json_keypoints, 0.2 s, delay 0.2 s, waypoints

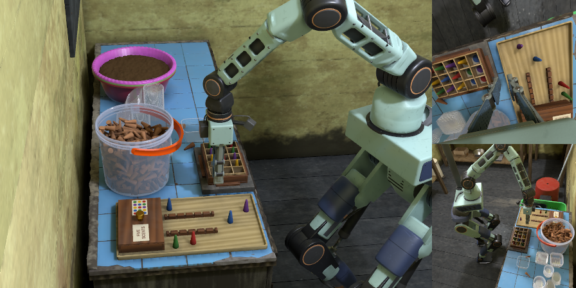R 438 -212 88, -1 0 -100, 37 93 0, 20. Base. Camera 1174 1014 1109, -43 -72 -54, -87 49 3
{"arm": {"points": [439.6, -212.0, 207.7, 431.1, -230.7, 87.8, 445.8, -193.3, 87.7]}, "base": [0.0, 0.0, 0.000]}

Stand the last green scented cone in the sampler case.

{"arm": {"points": [562.1, -131.5, 207.8, 554.2, -149.5, 87.8, 568.9, -112.0, 87.9]}, "base": [-0.5, 0.2, 0.000]}
